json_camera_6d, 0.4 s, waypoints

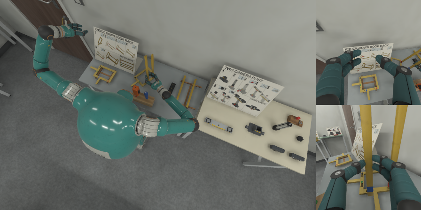R -79 -236 1267, -61 -71 34, 79 -56 26, 11, tips 0 -14 144, 12 14 146, -12 14 146. L -486 -489 1019, 46 -44 77, 82 54 -19, 33, tips 0 26 145, 12 -24 147, -12 -24 147. Base. Camera 1295, 1 -33 -94
{"right": {"position": [-0.079, -0.236, 1.267], "rotation": [-0.004, -0.430, -0.903, 0.790, -0.555, 0.261], "gripper": 0.011, "thumb": [0.000, -0.014, 0.144], "index": [0.012, 0.014, 0.146], "middle": [-0.012, 0.014, 0.146]}, "left": {"position": [-0.486, -0.489, 1.019], "rotation": [0.334, -0.716, -0.613, 0.820, 0.541, -0.185], "gripper": 0.033, "thumb": [0.000, 0.026, 0.145], "index": [0.012, -0.024, 0.147], "middle": [-0.012, -0.024, 0.147]}, "base": [0.000, 0.000, 0.000]}

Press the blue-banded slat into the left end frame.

{"right": {"position": [-0.108, -0.239, 1.290], "rotation": [0.012, -0.343, -0.939, 0.759, -0.609, 0.232], "gripper": 0.000, "thumb": [0.000, 0.016, 0.127], "index": [0.012, -0.011, 0.133], "middle": [-0.012, -0.012, 0.132]}, "left": {"position": [-0.486, -0.489, 1.018], "rotation": [0.334, -0.716, -0.613, 0.820, 0.541, -0.186], "gripper": 0.034, "thumb": [0.000, 0.026, 0.145], "index": [0.012, -0.025, 0.147], "middle": [-0.012, -0.025, 0.147]}, "base": [0.000, 0.000, 0.000]}
